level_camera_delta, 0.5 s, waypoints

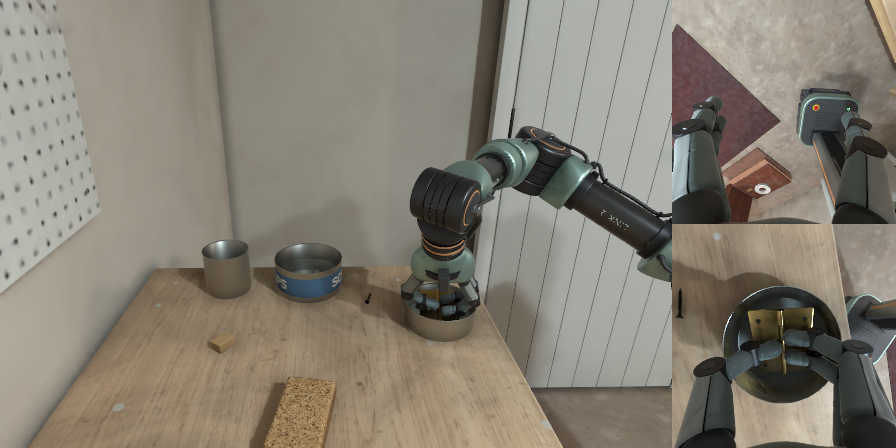R 167 421 638, 12 93 35, 99 -7 -16, 1, tips 0 -11 130, 12 7 131, -12 8 131. L 759 450 -57, 0 100 0, -72 0 70, 126, tips 0 75 145, 12 -74 147, -12 -74 147. Camera 446, 0 39 92, 100 0 0

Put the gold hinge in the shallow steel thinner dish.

R500500500500500500507t500495500i500505500m500505500 L500500500
